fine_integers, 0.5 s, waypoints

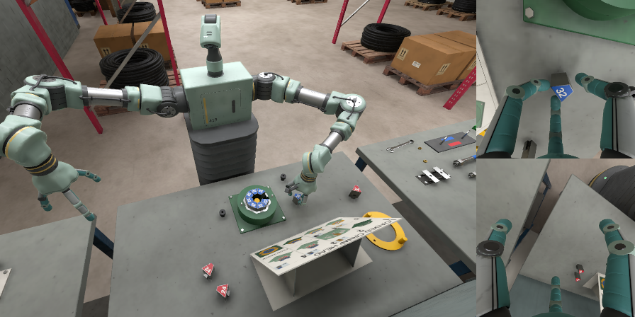R 385 -521 1153, 0 0 -100, 0 100 0, 142, tips 0 -82 147, 71 41 147, -71 41 147. L 446 249 893, -1 0 -100, -77 -64 0, 39, tips 0 44 147, 17 -9 147, -17 -10 147. Base. Camera 860 -168 1702, -65 21 -73, 30 95 0
38474,-52105,115303,-23,-31406,-25,14210,0,-8182,14668,7069,4080,14674,-7071,4081,14674,44568,24942,89259,28454,-13252,-88,3872,0,4357,14669,1662,-928,14657,-1683,-982,14668,0,0,0

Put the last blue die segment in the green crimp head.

38466,-52106,115301,-25,-31416,-13,14210,0,-8180,14669,7068,4079,14675,-7068,4079,14675,44542,24961,89195,28450,-13261,-81,2747,0,2593,14777,1669,-953,14645,-1676,-1000,14679,-6,12,1
